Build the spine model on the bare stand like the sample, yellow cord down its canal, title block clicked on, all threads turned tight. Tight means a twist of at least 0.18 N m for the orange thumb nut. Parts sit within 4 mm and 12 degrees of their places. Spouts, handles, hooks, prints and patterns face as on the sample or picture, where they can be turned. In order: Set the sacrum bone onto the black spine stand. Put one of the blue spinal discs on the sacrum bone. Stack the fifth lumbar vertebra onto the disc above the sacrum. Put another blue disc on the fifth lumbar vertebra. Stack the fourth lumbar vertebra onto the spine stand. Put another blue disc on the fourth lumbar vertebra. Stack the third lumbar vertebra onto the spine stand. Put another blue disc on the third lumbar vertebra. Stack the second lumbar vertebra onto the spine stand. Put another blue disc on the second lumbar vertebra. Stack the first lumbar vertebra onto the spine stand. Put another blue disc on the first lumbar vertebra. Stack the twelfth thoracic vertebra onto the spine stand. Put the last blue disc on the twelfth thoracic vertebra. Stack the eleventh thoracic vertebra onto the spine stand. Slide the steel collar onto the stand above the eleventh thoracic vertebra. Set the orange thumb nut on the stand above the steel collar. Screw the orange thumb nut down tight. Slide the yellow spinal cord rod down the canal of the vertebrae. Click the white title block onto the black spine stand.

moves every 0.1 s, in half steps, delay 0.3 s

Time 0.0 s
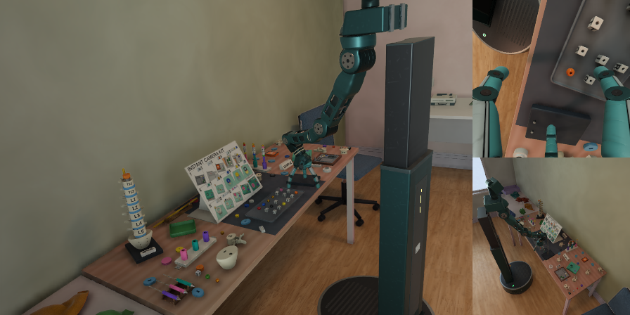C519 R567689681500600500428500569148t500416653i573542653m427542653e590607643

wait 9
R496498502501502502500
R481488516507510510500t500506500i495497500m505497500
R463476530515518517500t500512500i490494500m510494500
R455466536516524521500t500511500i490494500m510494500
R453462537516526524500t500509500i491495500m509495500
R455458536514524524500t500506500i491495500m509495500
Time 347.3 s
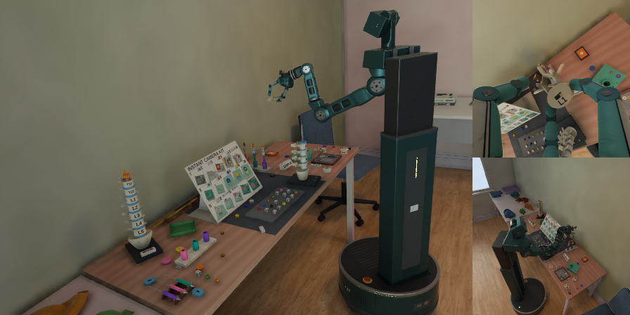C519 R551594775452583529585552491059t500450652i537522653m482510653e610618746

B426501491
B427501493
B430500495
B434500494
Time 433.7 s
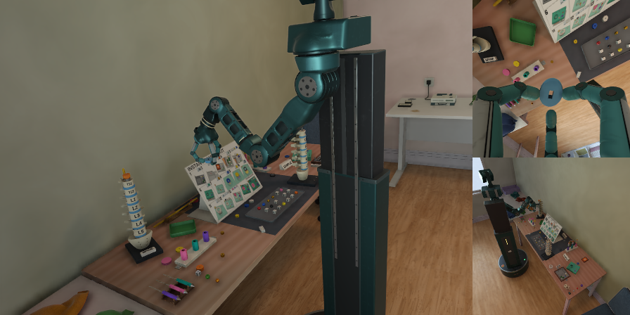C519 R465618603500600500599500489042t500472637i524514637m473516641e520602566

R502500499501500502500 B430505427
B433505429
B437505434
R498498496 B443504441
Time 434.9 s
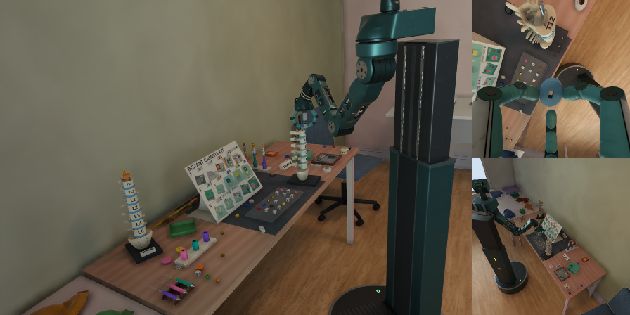C519 R575618684499600500580501440042t500472637i524514637m473516641e603602625

hold
hold
hold
hold
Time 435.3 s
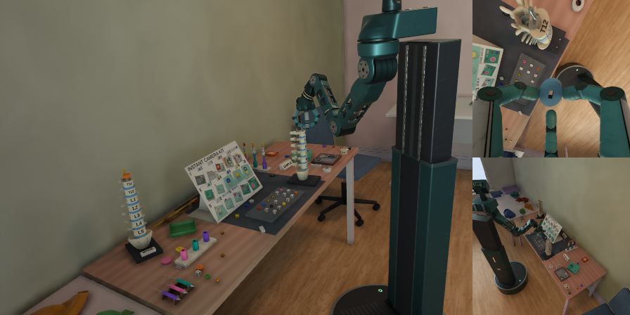C519 R575618684500600500580500440042t500472637i524514637m473516641e604602625

hold
hold
R487484529500510500500
R477468561500522500500
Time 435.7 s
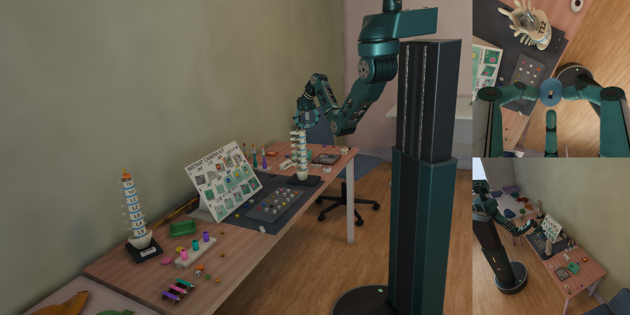C519 R576618685499600500580500440042t500472637i524514637m473516641e604602625

R474462573502526501500
R476468562502522501500
R484480537502514501500
R494490513
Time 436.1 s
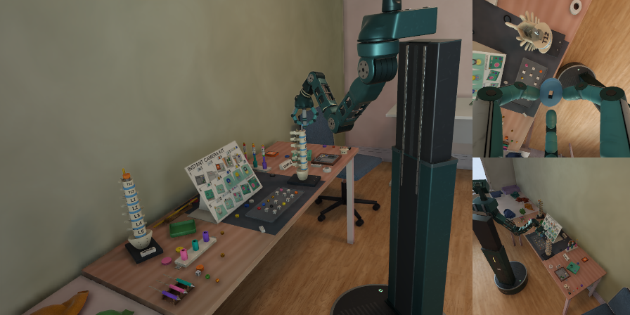C519 R574615690499600500575500434042t500472637i524514637m473516641e602598629

hold
hold
hold
hold
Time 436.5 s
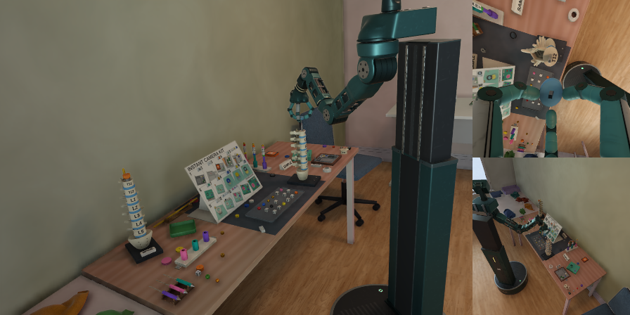C519 R570610699499600500567501426042t500472637i524514637m473516641e599591635

hold
R500502500
hold
hold
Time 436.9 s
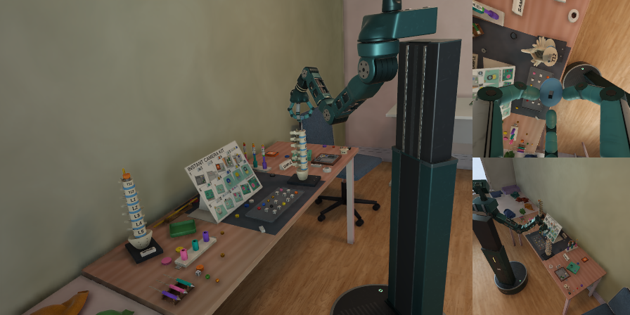C519 R570610699499600501568501426042t500472637i524514637m473516641e599591634

hold
hold
R505502526498500499500
R511504551
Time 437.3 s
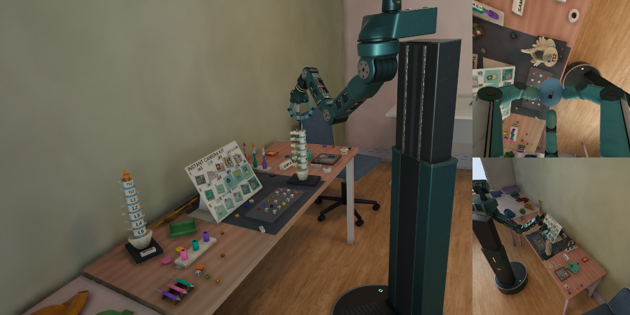C519 R570610699499600501568501426042t500472637i524514637m473516641e599591634

R513508555
R511512542
R505512522500502500500
R500510507
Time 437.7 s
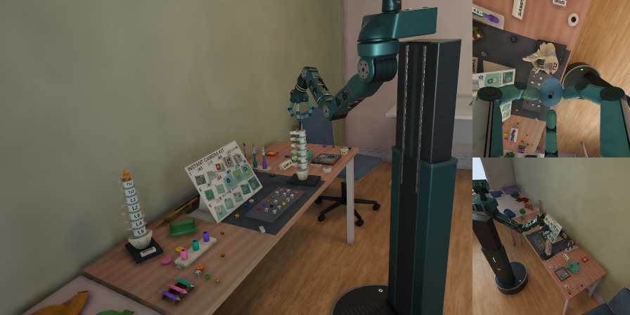C519 R572611706499600500568500426042t500472637i524514637m473516641e600587637

R499510497500500500500
R499510497
R502510501
R502508501
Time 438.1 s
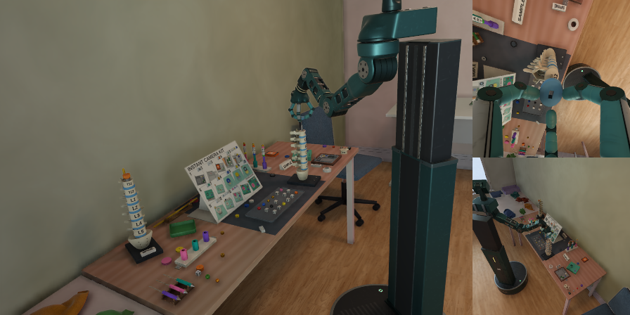C519 R573614710499600499567500426042t500472637i524514637m473516641e601584640

R500508500
R500506500
hold
hold
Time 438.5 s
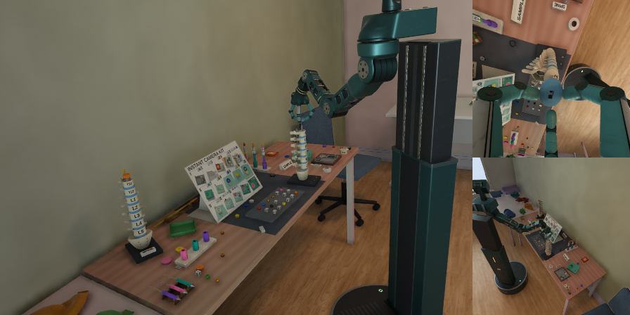C519 R573616710499600499567500426042t500472637i524514637m473516641e601585639

hold
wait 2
R499498497
hold
hold
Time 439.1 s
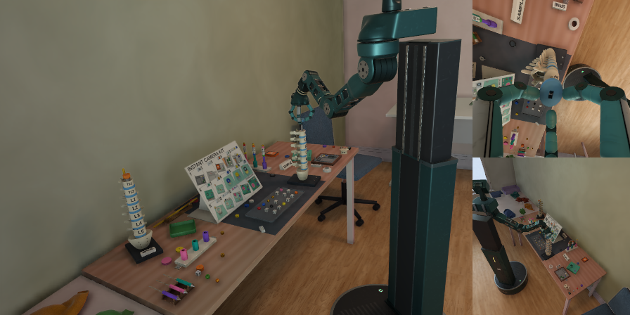C519 R573616710499600499567500426042t500472637i524514637m473516641e601585639

hold
R500512500
R502524501
R503526499
R503518499
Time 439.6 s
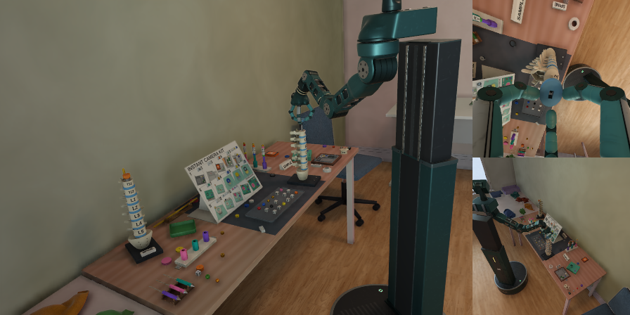C519 R573616710499600499567500426042t500472637i524514637m473516641e601585639

R500510500
R497506501
R498504499
R501502498
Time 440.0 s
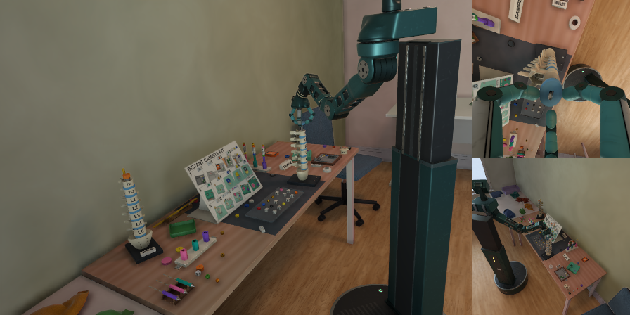C519 R573620710499600499567500426042t500472637i524514637m473516641e601587638

R500502500
R499502502
R497504501
R500504500
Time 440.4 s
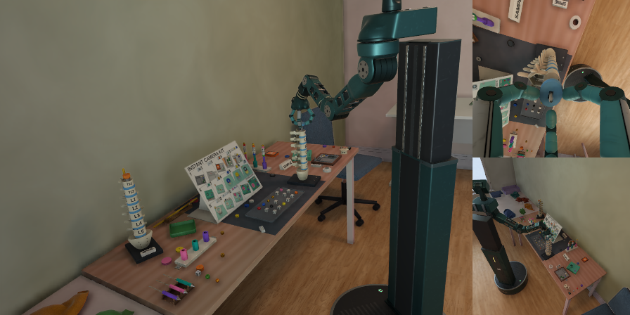C519 R573622710499600499567500426041t500472637i523513637m473516641e601587638

hold
hold
hold
R501500498501498510500
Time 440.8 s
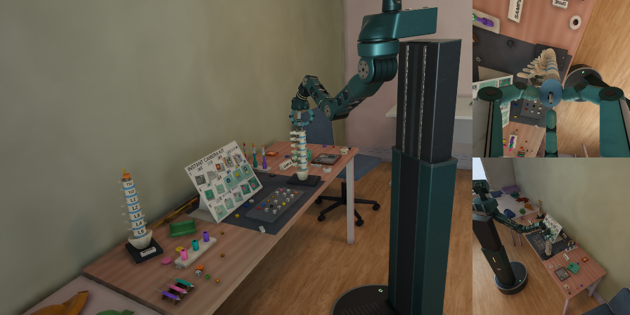C519 R573622710499600499567500426040t500472637i522513636m473516641e601588638

R503500499503498518500
R503508499503498518500
R502516501503498511500
R501526498
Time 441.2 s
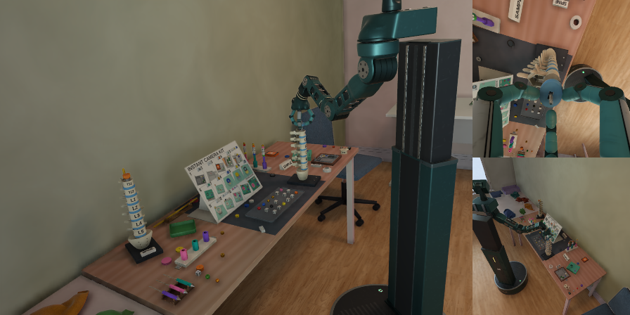C519 R573622710497600499568501426040t500472637i522513636m473516641e602588637

R498526499
R498522499
R500516500
hold
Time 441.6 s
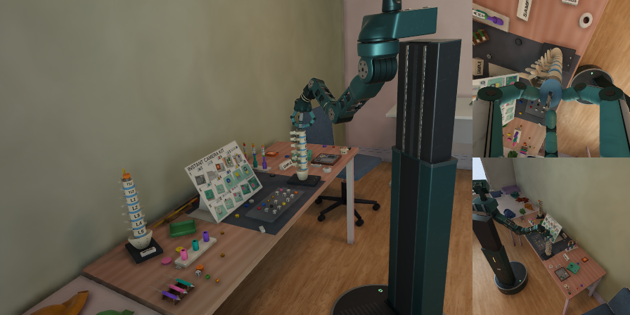C519 R573625710488599501568509427040t500472637i522513635m473516641e605591636

R500504500
hold
hold
R500498500t500505497i495497497m498501501
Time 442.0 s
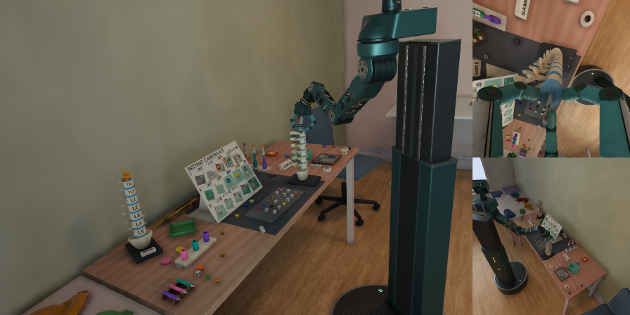C519 R573629710488599501568509427040t500472637i522513635m473516641e605592635

Rt500502499i498499499m499500500
R501496498t500499500i501500500m500500501
R501496498t500498500m500500502
R500494500t500498500i502501500m499501503
R500488500t500498500i502501500m498501504
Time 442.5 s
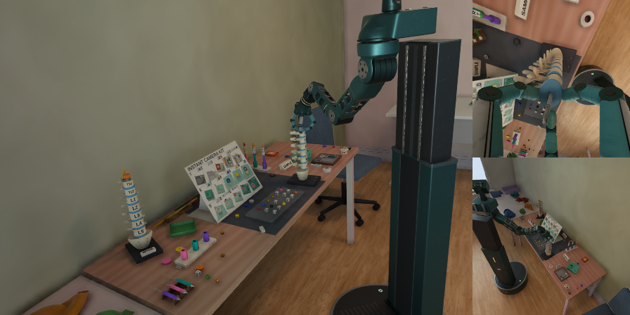C519 R573629710488599501568509427041t500471637i522513635m472516641e605592635

R500478500t500496502i507504504m495503508
R500470500t500493508i513507514m489506508
R500478500t500488515i513508516m488507506
Rm492504502
